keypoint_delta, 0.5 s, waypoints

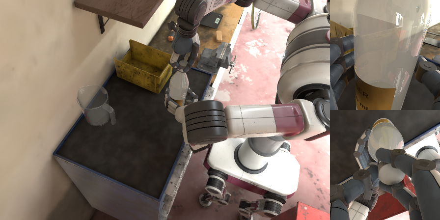R 97 673 651, 0 100 0, 78 0 62, 26, tips 0 -15 142, 23 -2 144, 0 29 146, -23 -3 143. L 97 828 646, -30 0 95, 95 0 30, 67, tips 0 43 145, 23 -41 146, 0 -42 147, -23 -43 147. Camera 957, 4 83 56, 100 -5 0

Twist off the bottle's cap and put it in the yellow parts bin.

R500496500512500509488500491t500515493i500504502m500470489r500506504 L500500500486499496514499504t500482497i500508500m500509499r500510499
